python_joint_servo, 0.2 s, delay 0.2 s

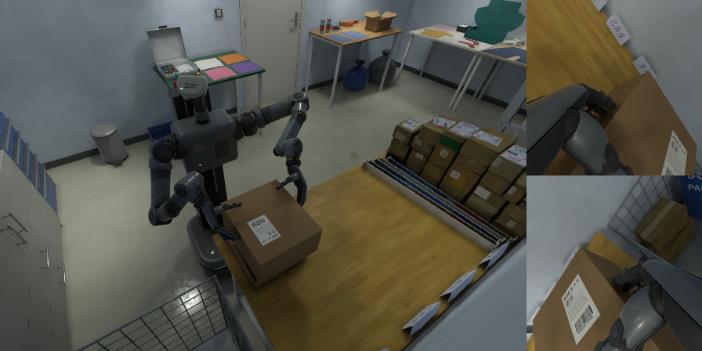R joints 29 25 -11 131 37 -92 127, 575 -85 302, 37 89 -28, 65 -46 -61, 96, tips 17 -13 122, 29 106 123, 6 107 125, -18 107 121. L joints 69 101 -68 138 63 -33 160, 570 152 300, 41 -87 -28, -62 -49 61, 96, tips 16 12 122, 29 -106 123, 6 -107 125, -18 -107 121. Torso joints 552. Base. Camera 1161 -308 1103, -64 37 -68, 50 87 0
right.servo_j([0.508, 0.442, -0.187, 2.292, 0.639, -1.604, 2.214])
right.gripper.move(0.096)
right.move_thumb(0.017, -0.013, 0.122)
right.move_index(0.029, 0.106, 0.123)
right.move_middle(0.006, 0.107, 0.125)
right.move_ring(-0.018, 0.107, 0.121)
left.servo_j([1.212, 1.762, -1.194, 2.412, 1.094, -0.572, 2.798])
left.gripper.move(0.096)
left.move_thumb(0.016, 0.012, 0.122)
left.move_index(0.029, -0.106, 0.123)
left.move_middle(0.006, -0.107, 0.125)
left.move_ring(-0.018, -0.107, 0.121)
torso.move(0.552)
base.move(0.000, 0.000, 0.000)

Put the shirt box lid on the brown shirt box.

right.servo_j([0.509, 0.438, -0.190, 2.277, 0.642, -1.591, 2.209])
right.move_index(0.029, 0.106, 0.124)
right.move_middle(0.006, 0.102, 0.125)
right.move_ring(-0.017, 0.106, 0.121)
left.servo_j([1.209, 1.745, -1.197, 2.397, 1.094, -0.567, 2.793])
left.move_thumb(0.017, 0.012, 0.122)
left.move_middle(0.006, -0.102, 0.125)
left.move_ring(-0.018, -0.108, 0.121)
base.move(-0.050, 0.000, 0.000)
